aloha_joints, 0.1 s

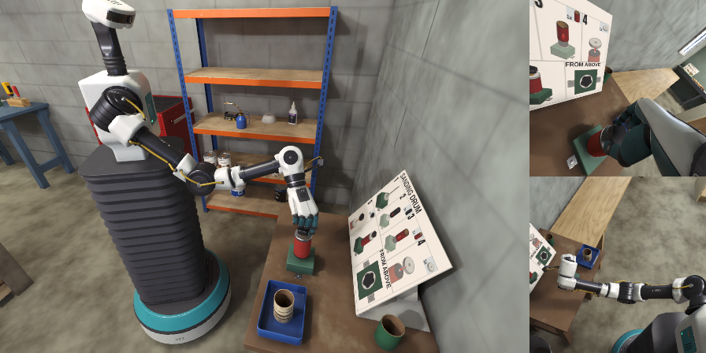R joints 43 13 64 -26 -94 69, 572 -446 167, 2 -1 -100, 14 -99 1, 20, tips 21 24 124, 15 72 125, 7 45 63, -10 43 56, -22 42 51. Torso joints 411. Base. Camera 355 -982 717, 13 83 -54, 99 -16 -1
[0.757, 0.226, 1.113, -0.461, -1.641, 1.211, 0.21, 0.021, 0.024, 0.124, 0.015, 0.072, 0.125, 0.007, 0.045, 0.063, -0.010, 0.043, 0.056, -0.022, 0.042, 0.051, 0.411, 0.000, 0.000, 0.000]

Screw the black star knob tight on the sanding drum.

[0.756, 0.227, 1.121, -0.461, -1.664, 1.208, 0.24, 0.022, 0.020, 0.124, 0.015, 0.074, 0.125, 0.007, 0.045, 0.063, -0.011, 0.042, 0.056, -0.021, 0.042, 0.051, 0.411, 0.000, 0.000, 0.000]
